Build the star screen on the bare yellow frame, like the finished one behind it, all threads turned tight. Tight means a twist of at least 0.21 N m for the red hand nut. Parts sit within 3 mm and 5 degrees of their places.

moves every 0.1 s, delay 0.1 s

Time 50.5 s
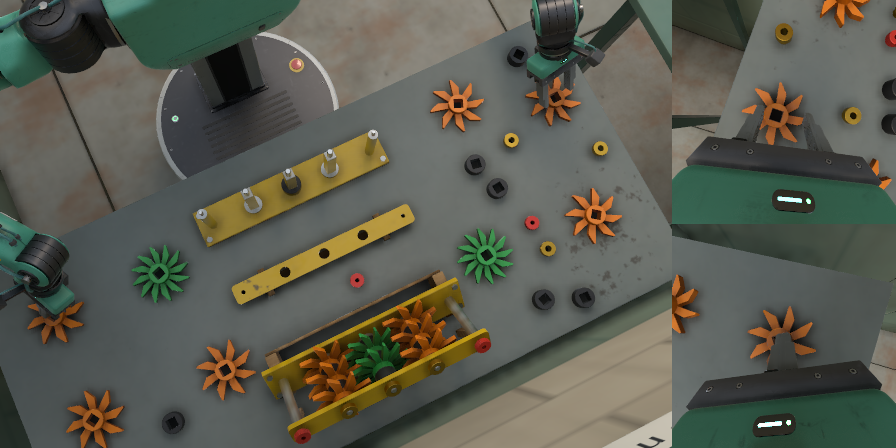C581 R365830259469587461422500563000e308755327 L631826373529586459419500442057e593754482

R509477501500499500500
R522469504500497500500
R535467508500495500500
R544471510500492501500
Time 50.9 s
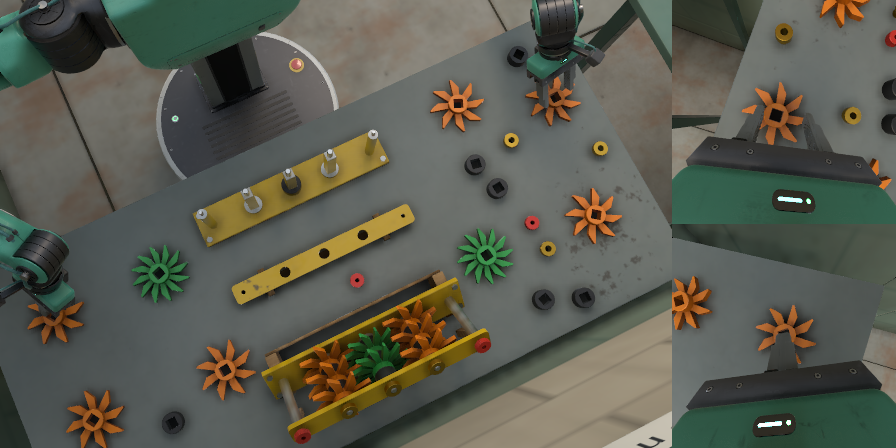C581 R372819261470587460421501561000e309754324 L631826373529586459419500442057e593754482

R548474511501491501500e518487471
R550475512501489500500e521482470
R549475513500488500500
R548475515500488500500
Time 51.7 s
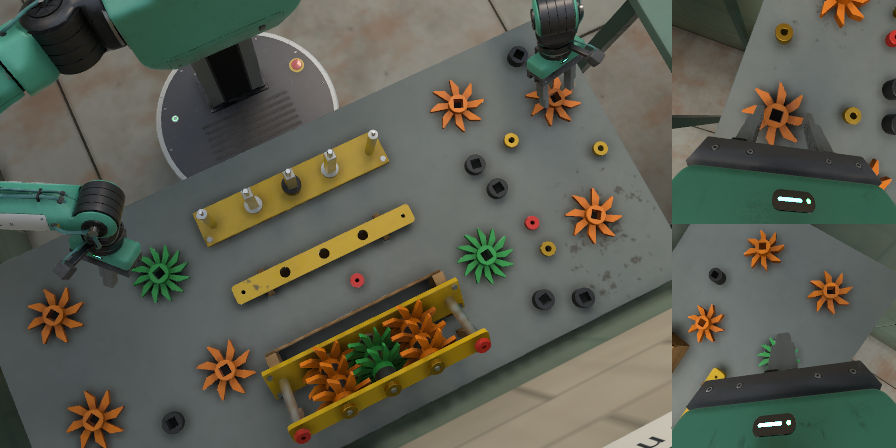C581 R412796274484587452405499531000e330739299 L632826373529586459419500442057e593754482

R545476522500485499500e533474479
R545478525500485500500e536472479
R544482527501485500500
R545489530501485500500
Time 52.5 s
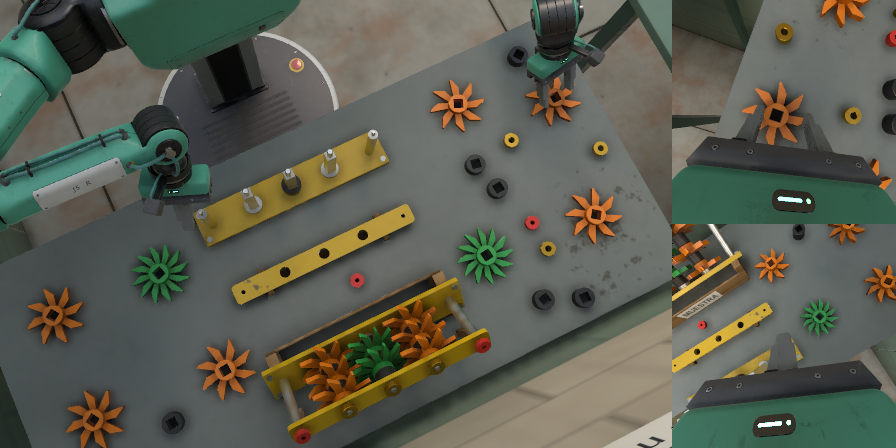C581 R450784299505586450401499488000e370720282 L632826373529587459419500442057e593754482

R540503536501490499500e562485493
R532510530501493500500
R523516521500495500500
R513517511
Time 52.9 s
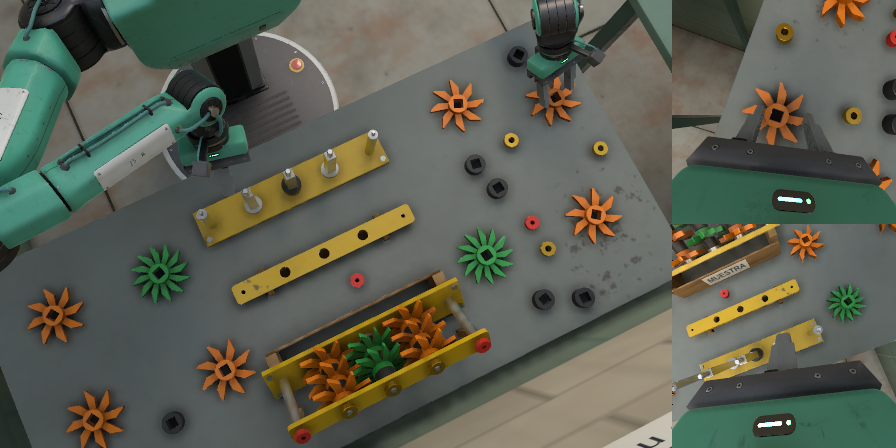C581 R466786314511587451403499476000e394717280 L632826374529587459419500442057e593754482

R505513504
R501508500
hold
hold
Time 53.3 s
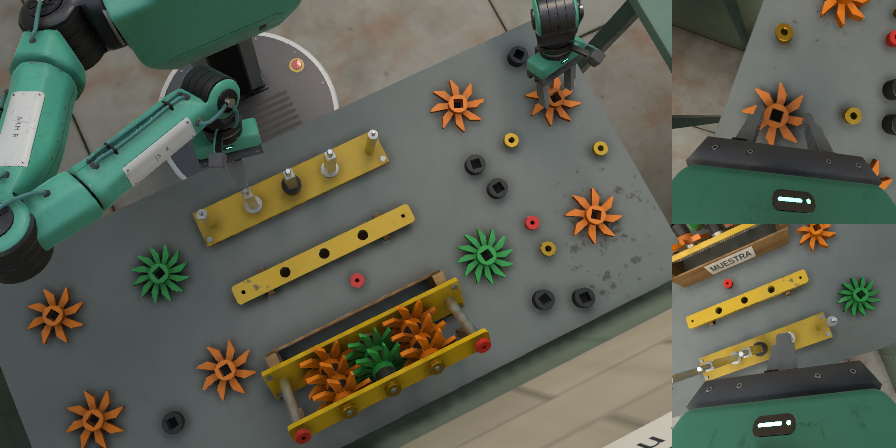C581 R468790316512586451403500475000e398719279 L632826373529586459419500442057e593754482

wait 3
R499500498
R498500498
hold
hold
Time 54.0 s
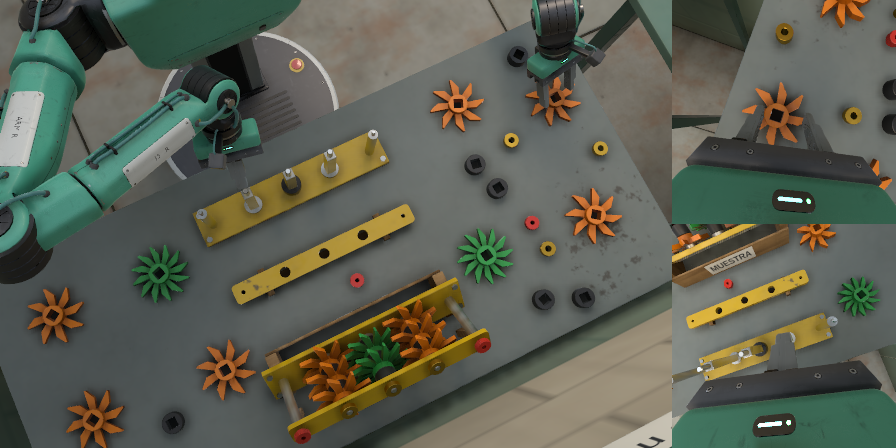C581 R468790316513586451403500475000e397718279 L632826373529586459419500442057e593754482

hold
R494493493501501500540
R487486486501502500540
R475492475500504500540
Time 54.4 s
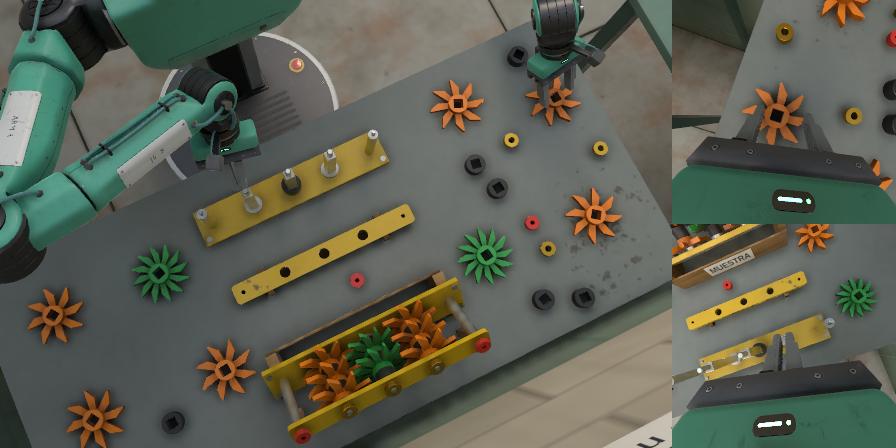C581 R465787313512587452403500476028e391718280 L632826373529587459419500442057e593754482

R465504466500507500529
R461511462500509500500
R460514463500510500500e445518509
R460516464500512500500e448518512
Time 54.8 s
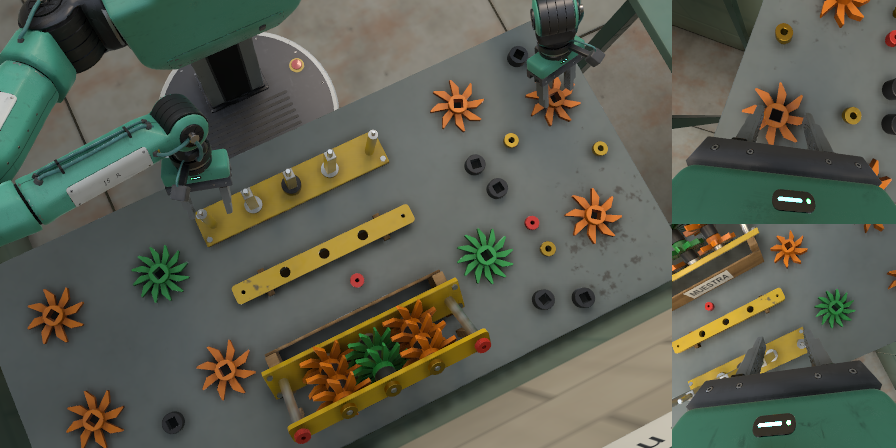C581 R450790299506587451401500487057e367724282 L631826373529586459419500442057e593754482

R459516465500513500500e450519515
R458516467500513500500
R457516468499513500500
R456517469499514500500
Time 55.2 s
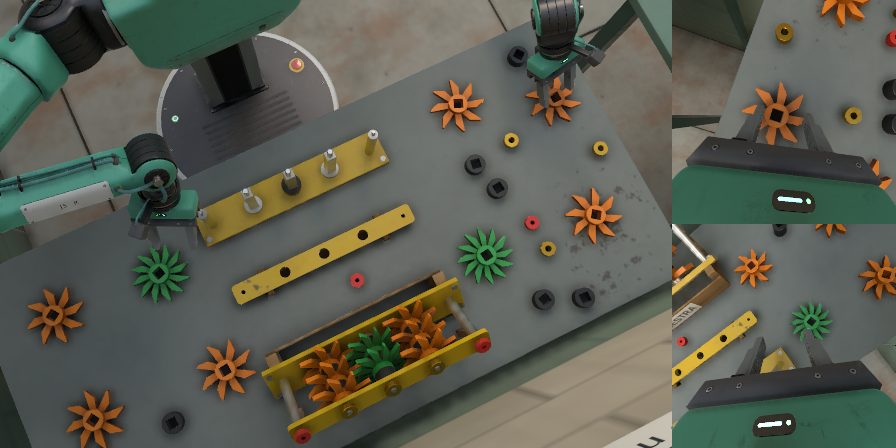C581 R433797285497587450400500506057e346733289 L632826373529586459419500442057e593754482

R456517471500515500500
R455516473500515500500
R454516475500515500500e468516526
R453517477500515501500e467514527
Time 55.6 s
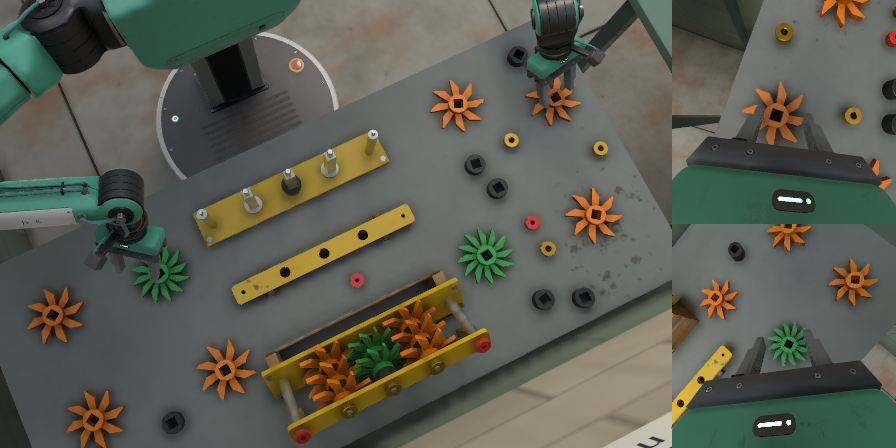C581 R413804273486587452404500528057e330742299 L632826373529586459419500442057e593754482

R453517478500514500500e472514528
R452517480500513500500
R450517481500513500500
R451517484500512500500
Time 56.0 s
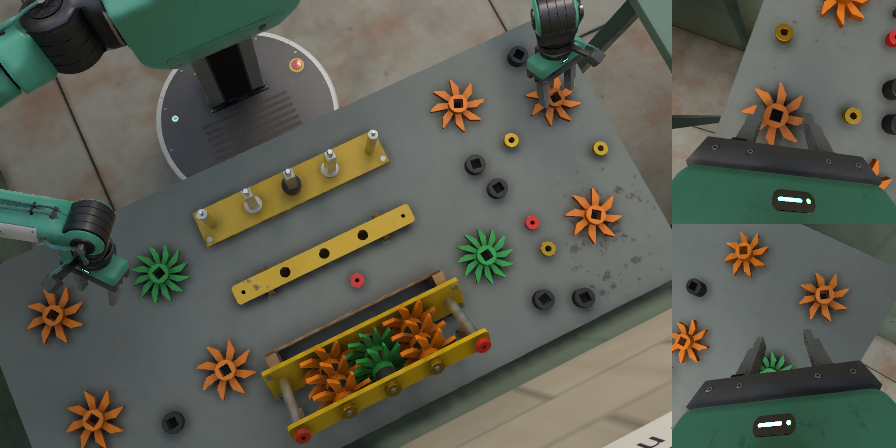C581 R393811265477587456412500547057e317748312 L631826373529586459419500442057e593754482

R451517484500512501500
R450517485500511501500
R453518486500509500500
R462521489499506500500
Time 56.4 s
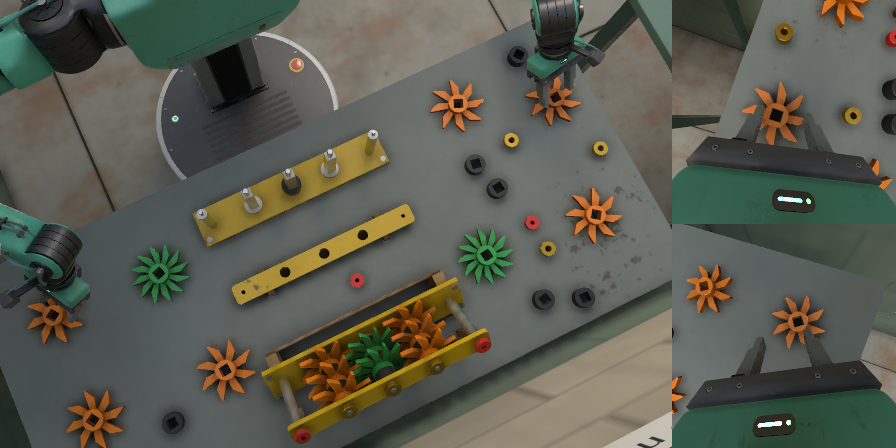C581 R372818259470587461420500560057e309754324 L631826373529586459419500442057e593754482

R474522492499504500500
R487519496
R494514498
R498508498
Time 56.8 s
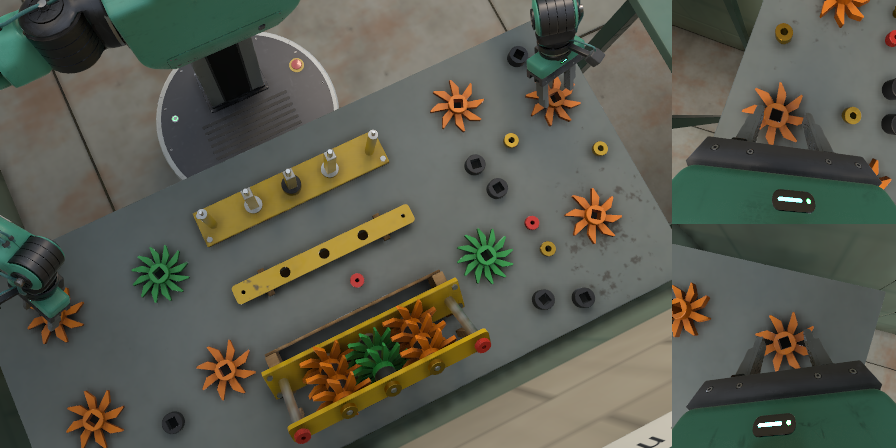C581 R365825257469587461422500563057e307755327 L631826373529586459419500442057e593754482

hold
R500501499
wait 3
R501501499
hold
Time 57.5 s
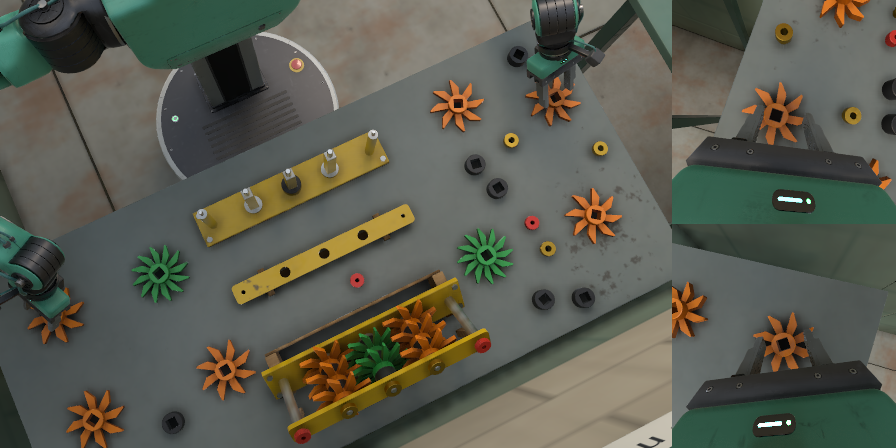C581 R365826257469587461422500563057e307755327 L631826373529586459419500442057e593754482

R501501500
hold
hold
hold
R503508499
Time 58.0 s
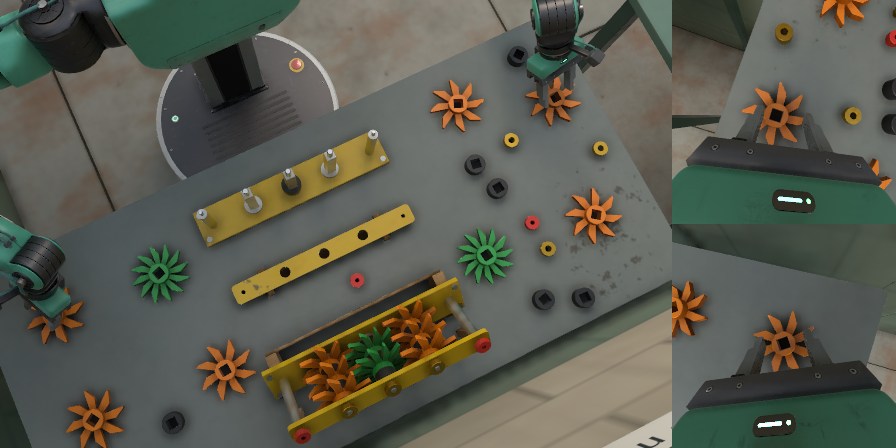C581 R365826257469587461422500563057e307755327 L631826373529586459419500442057e593754482

R505515500
R504517499
R502514499
R500511499
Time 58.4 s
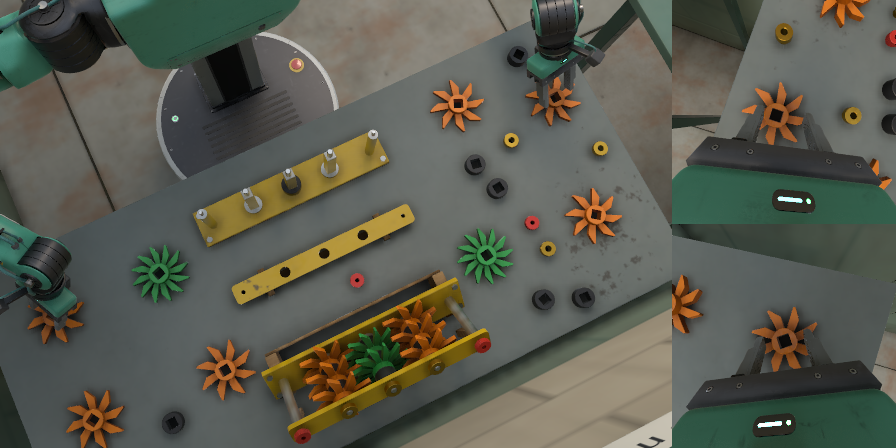C581 R366831257469586461422500563057e309755324 L631826373529587459419500442057e593754482

R500510499
R500507499
R500505499
hold
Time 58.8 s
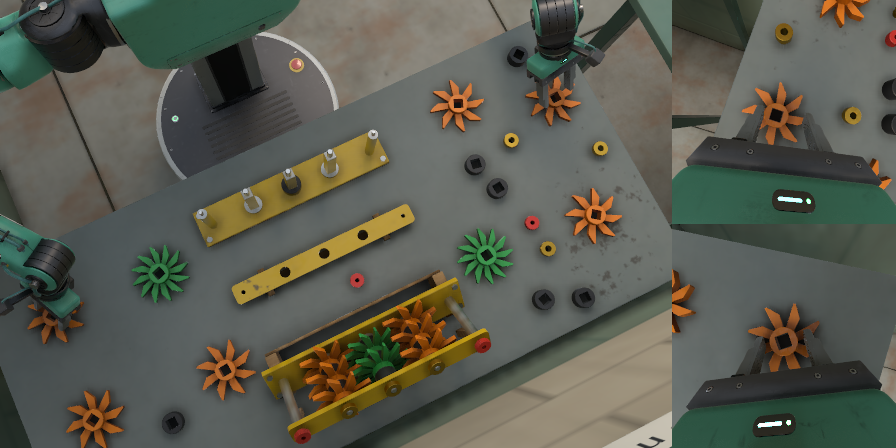C581 R366834257469586461422500563057e309755323 L631826373529586459419500442057e593754482

hold
R501501499501500500460
R501501499501500500460
R500501499500500500460
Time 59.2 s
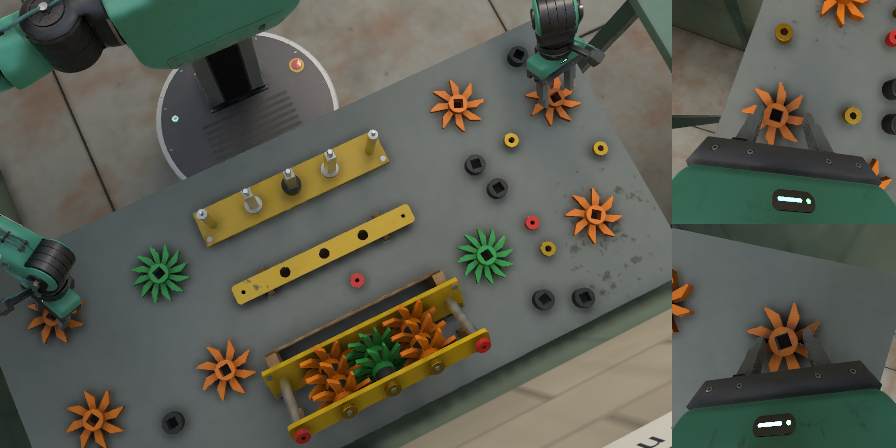C581 R366835257469587461422500563041e310755323 L631826373529586459419500442057e593754482

R500501499500500500490
R500499500500500500490
R502488500500500500490
R506476501
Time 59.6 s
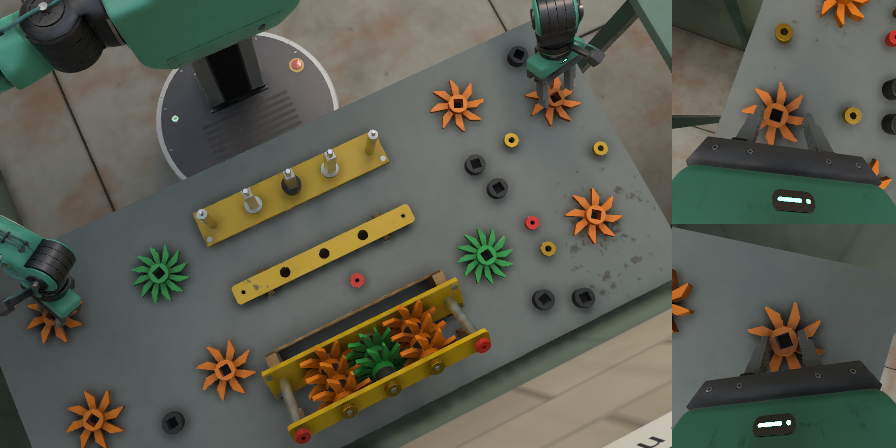C581 R366834258469587461422500563040e309755324 L631826373529586459419500442057e593754482

R520467504500497500500
R533465507500495500500
R543468509500492501500
R548472510500491501500
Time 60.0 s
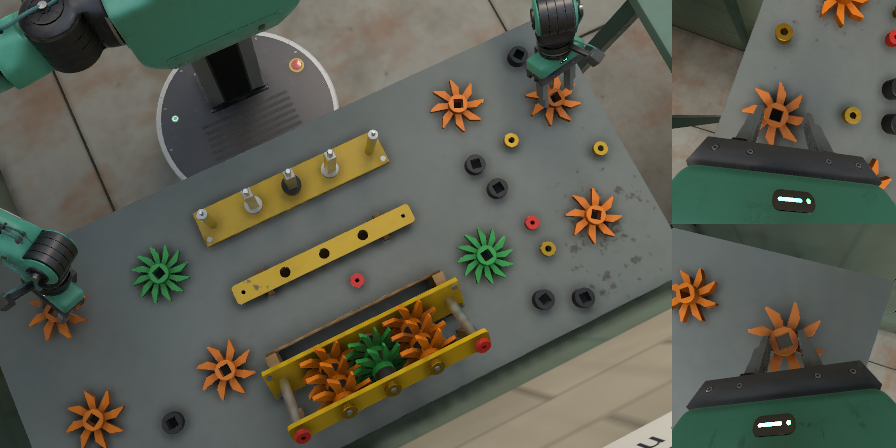C581 R376820260471587459419500559040e312753320 L631826373529586459419500442057e593754482

R550474512500489500500
R549475514501488500500e522486472
R548475515501487500500e524483472
R548474516500487500500e526482472
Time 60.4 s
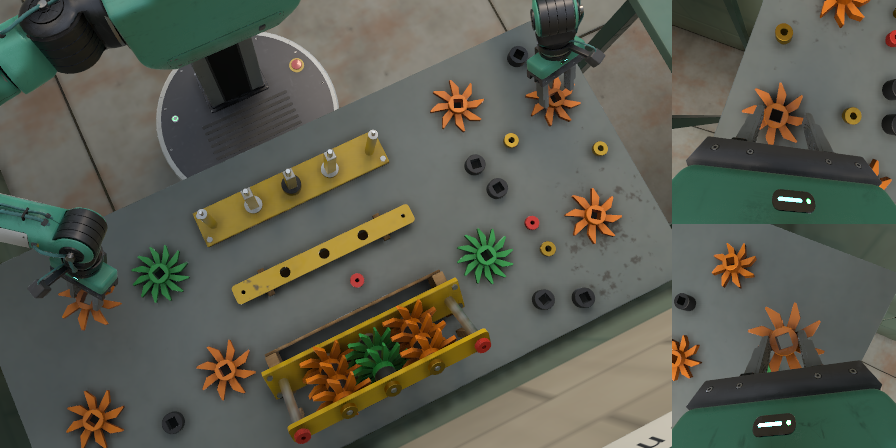C581 R397808266477586455410500545040e321747307 L631826373529587459419500442057e593754482

R547475518500486499500e526483475
R546475519500485500500e529482475
R546474521500485500500e530478476
R546475523501485500500
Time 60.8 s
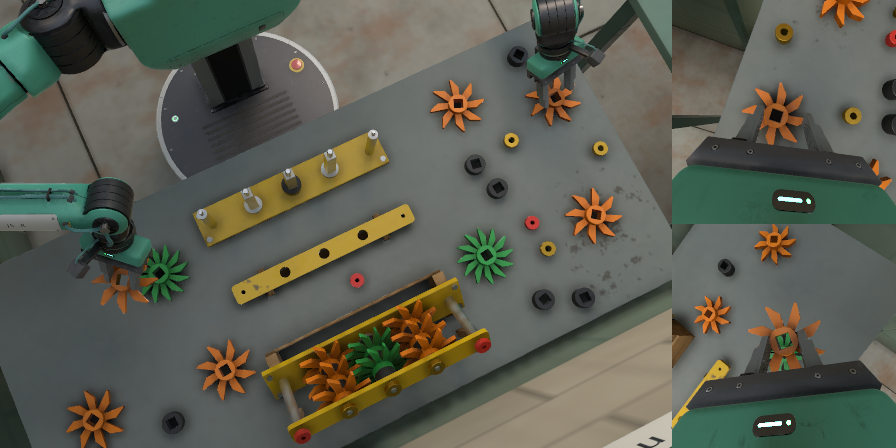C581 R417797274487586451403500525040e334739296 L631826373529586459419500442057e593754482

R546477526501485500500
R545481528500485500500
R545489530500485499500
R545496533501485499500e549481480
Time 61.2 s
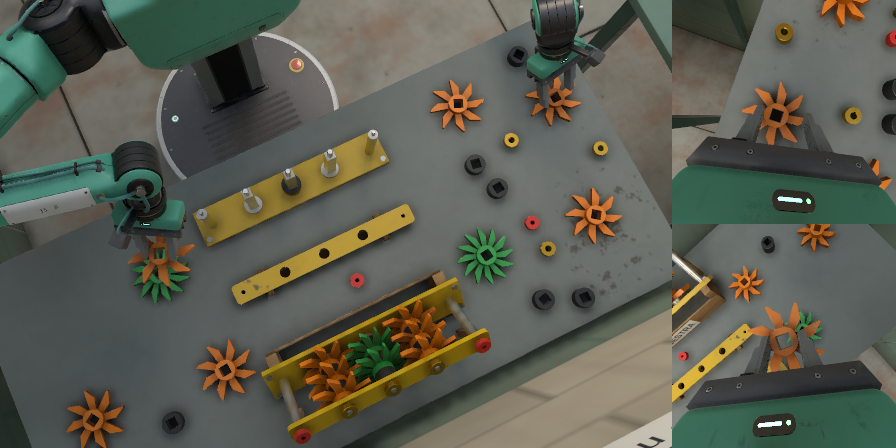C581 R434788285497586450400499506040e347732289 L632826373529587459419500442057e593755482

R545499535501486500500e556480481
R544500537500487500500
R543502538500488500500
R540504537501489500500
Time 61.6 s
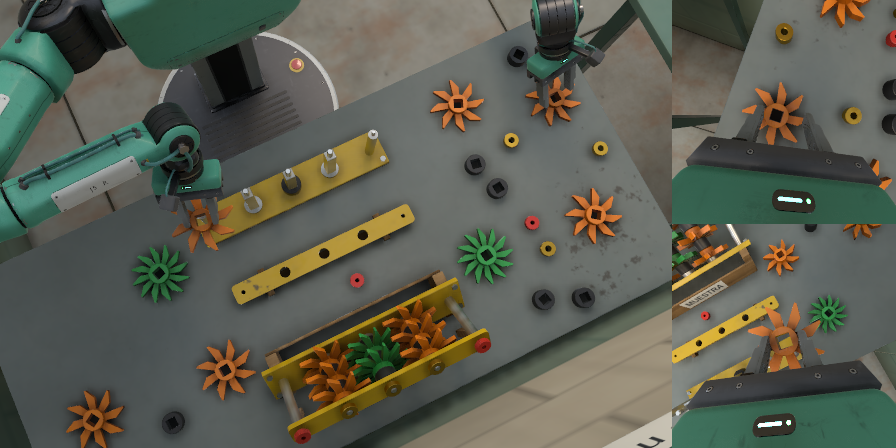C581 R453787300507586450401499485040e370724281 L632826373529587459419500442057e593754482

R532511529501493500500
R522518519500496499500
R511519509500498499500
R504515503
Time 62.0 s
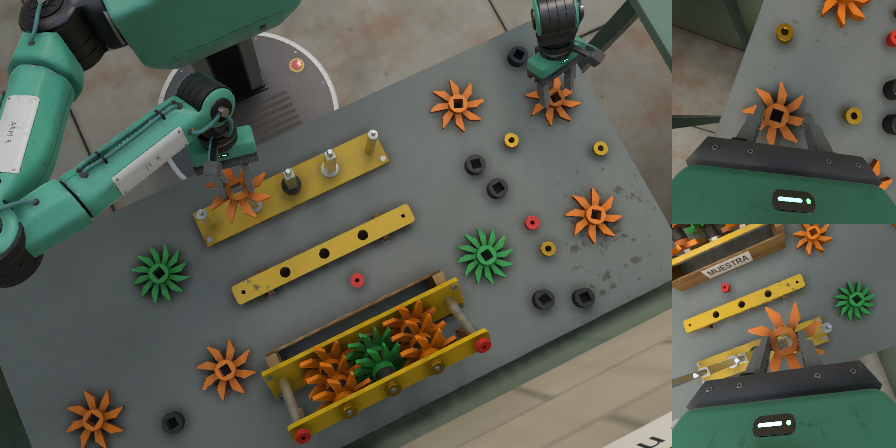C581 R467791313512586451403499474040e394723278 L632826373529587459419500442057e593754482

R500508500
hold
hold
hold
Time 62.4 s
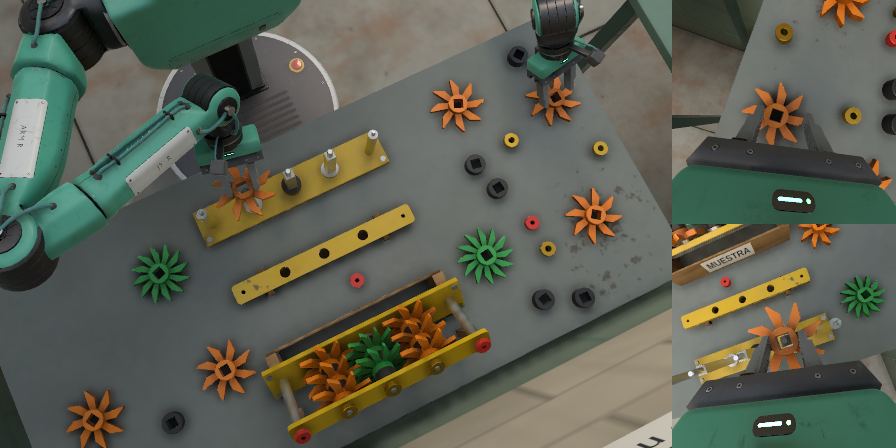C581 R468795314513586452404500474040e397726277 L632826373529586459419500442057e593754482

hold
hold
R499501498
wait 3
R500504499500499500500 L504505501
R500509499 L507510503
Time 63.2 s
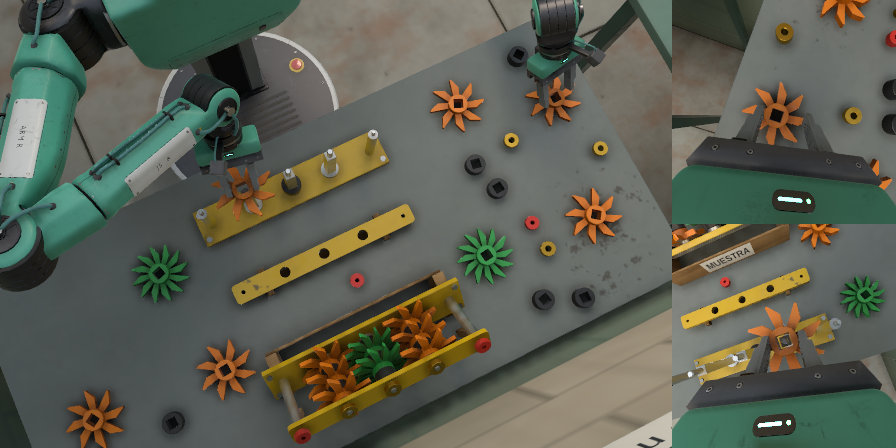C581 R468795314513586451404500473040e397726277 L632826373529586459419500442057e593754482

R500515499 L506512502
R500518498 L502511499
R500517498 L500511499
R500514499e506504499 L499509499
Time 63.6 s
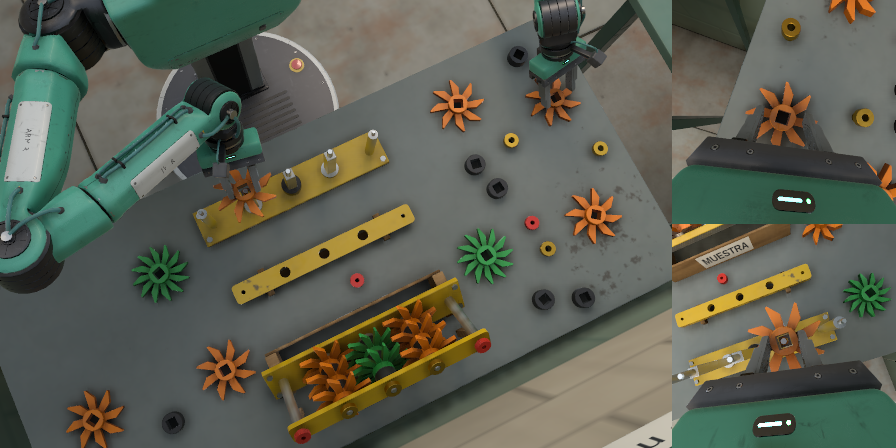C581 R468801314513586452404500473040e399730276 L634831374529586459419500442057e594754481

R499510499e503503499 L499506499
R499509499e503504499 L500504499
hold
hold
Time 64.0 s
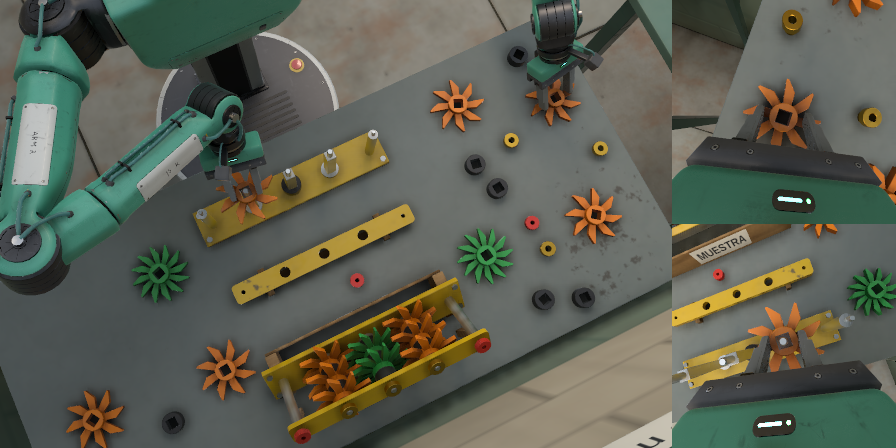C581 R468805314514586452404500473040e400732275 L634833375529587459419500441057e594754480

L499500499
hold
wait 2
R499512498 L500500499500498500460
R499525498 L500500499500497500460
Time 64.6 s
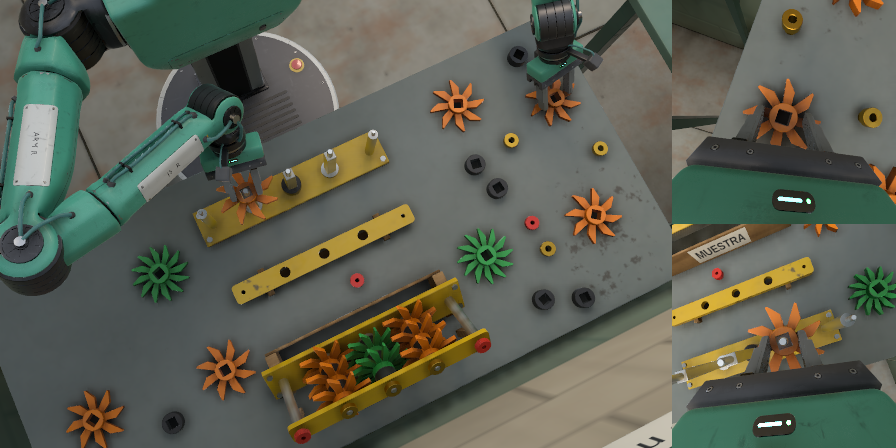C581 R468805314514586452404500473040e400732275 L634833375529586459419500441057e594754480

R499539498 L499500498501499500460
R499546498 L499500498501502500460
R499544498
R499535498
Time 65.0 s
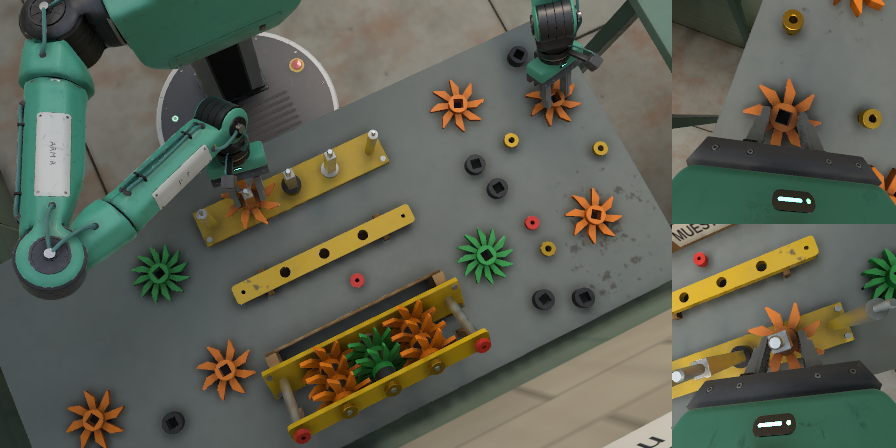C581 R468822314514586452404500473040e403742274 L634833374529587460419500441040e594754480

R499522498
R499512498500500501512
R499505498
hold
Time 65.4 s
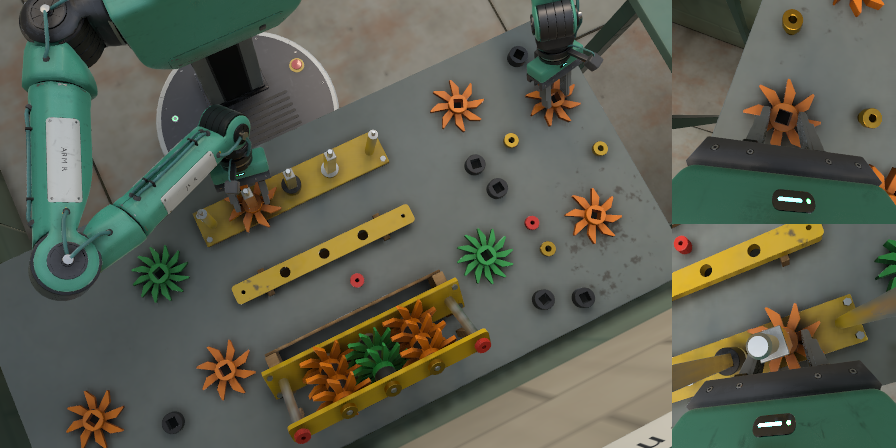C581 R468830314514586451404500473052e405750273 L634833374529587460419500441040e594754480

hold
R499499499 L499499499
R499489499 L497489498
R500475499 L493478495
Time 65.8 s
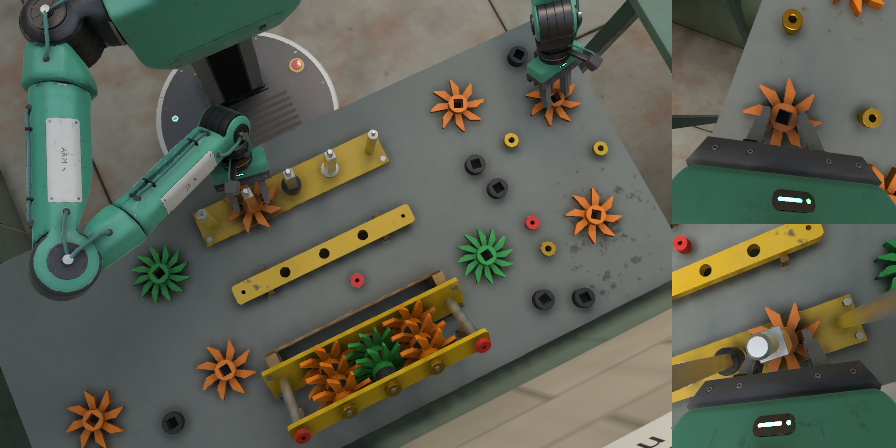C581 R468828314513586452404500473052e405748273 L633832374529587460419500441040e594754481

R500459499 L482471488
R499449499 L471469481
R499445499 L463472476
R499445496e483459508 L459477475
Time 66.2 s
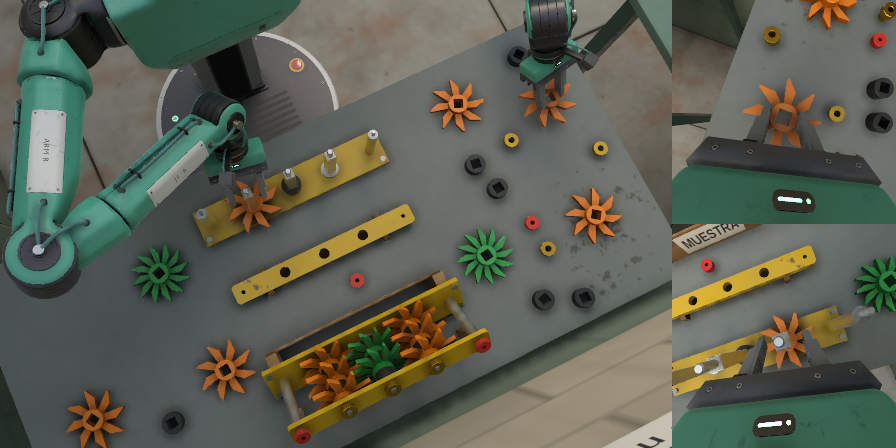C581 R468808314514586451404500473052e400734275 L623819368530587460419500441040e594754479

R496451486e470465508 L458479475
R491459474501500500505e456476509 L457479476500501499500
R485479460e446494507 L456479476
R481497450500500500500 L456480477500500500500
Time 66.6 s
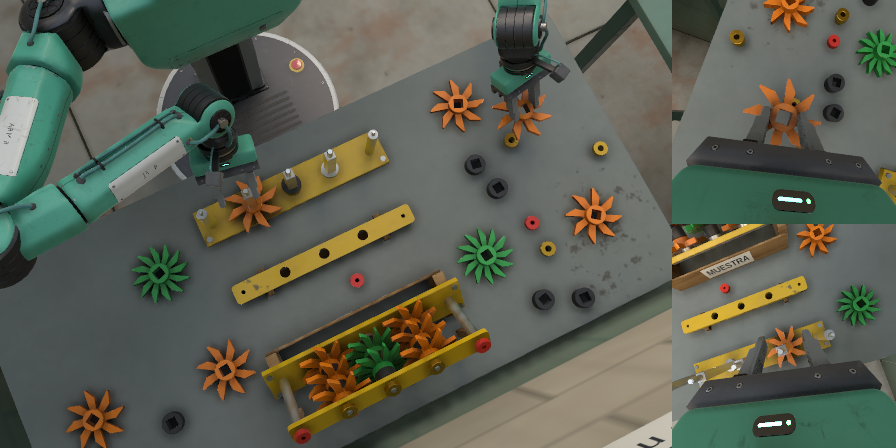C581 R465791305513587452404500473052e383724278 L604810358530586460419501442040e599754471

R481509447499499500500 L457479477
R481514446 L456479479
R481517447 L455480481
R481516447500499499500 L455480482e511493461
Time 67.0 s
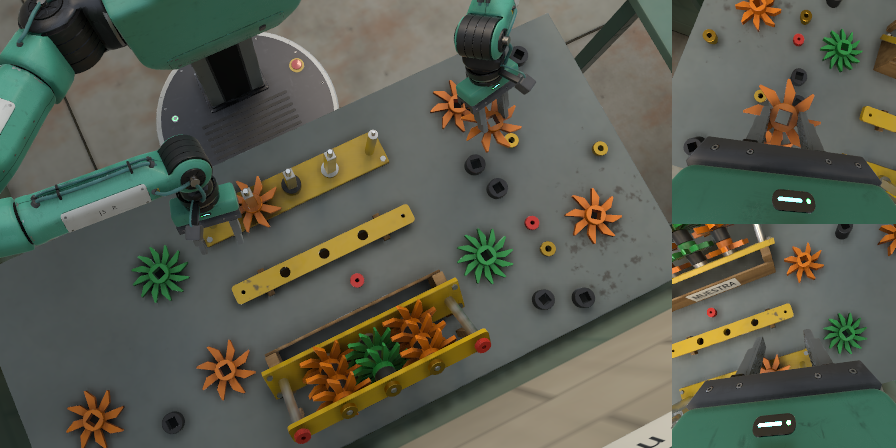C581 R457796283514587452404500472057e362733281 L586801349530587460419501441040e605753456

R481516448 L455480483500501500500e510489457
R481516448499499500500 L454480484
R481517448499499500500 L454480486
R482516447 L454481487
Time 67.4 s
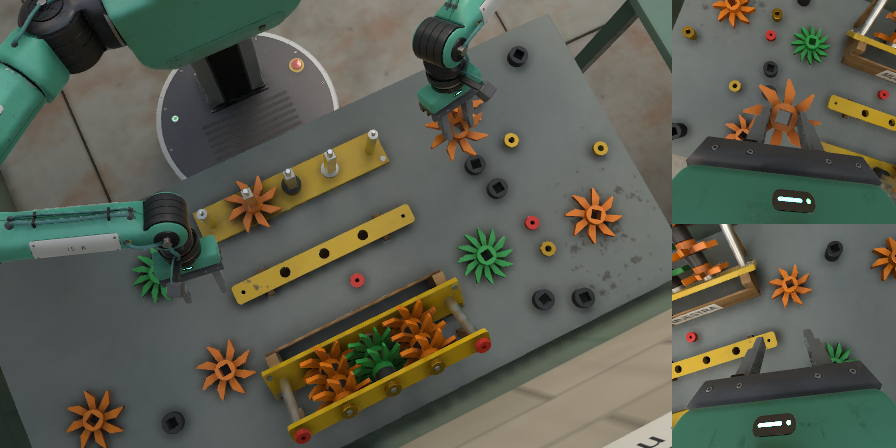C581 R449802261515587452405500470057e350739285 L566792343529587460419501442040e609749436

R481517448500499500500e486508507 L452484488e500483442
R481517449e490506505 L451488489e495481439
R482515448500499500500e493507503 L449493490
R482516449e497506501 L449498491
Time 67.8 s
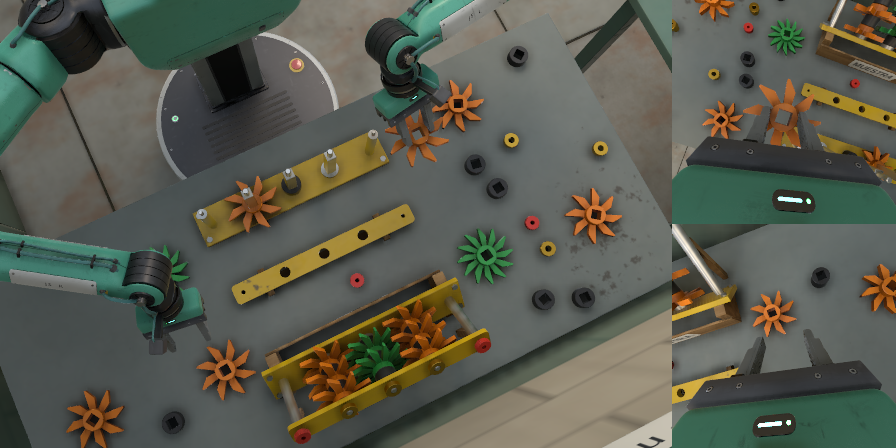C581 R441809239515587453405500469057e346743288 L545787338530587460419501442040e607741410

R482516448499499499500 L449500492
R483516449 L449501493
R482516449500499500500 L449501494499501500500
R483518451 L451503494e464481441
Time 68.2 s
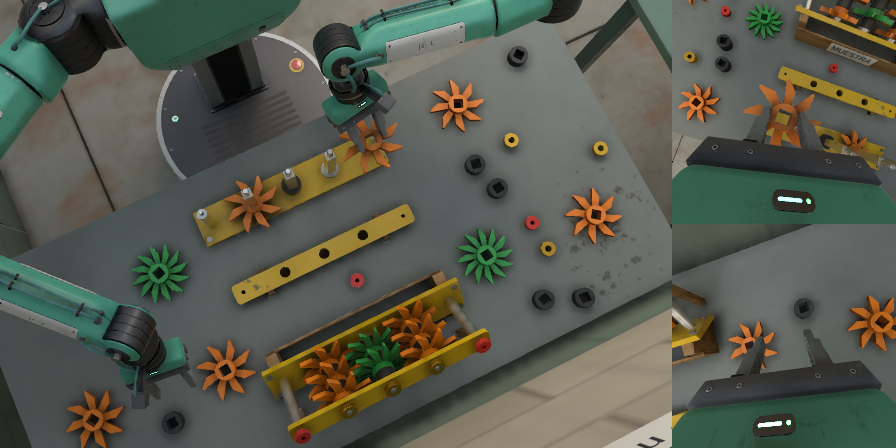C581 R434816217516587453406500467057e346746287 L523787335530586459418501442040e597736381

R487520460 L460510496e466479454
R492522473499500500500 L472516497e474490467
R496520485 L485517499e485503480
R500514493 L494513500e494506490
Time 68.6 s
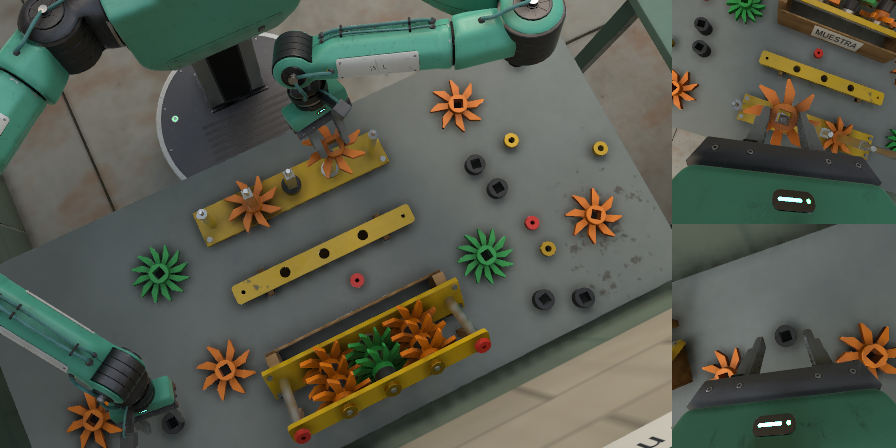C581 R429824205516587453406500467057e350748285 L510791334530586459418501443040e586731367

R501507497 L499507500500500501500
R501503499 L500503500
hold
hold
hold
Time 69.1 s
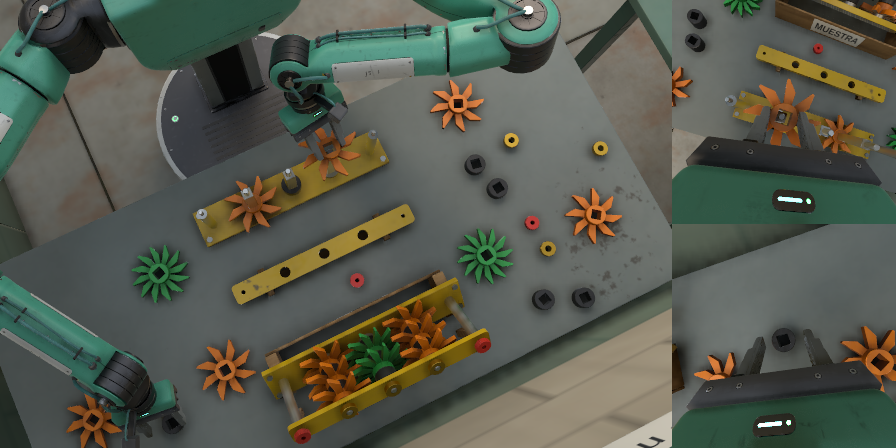C581 R429826204516587453406500467057e351750284 L509794334529586459418500443040e585733364

hold
R501500501 L502501500
R502500501 L502501501
hold
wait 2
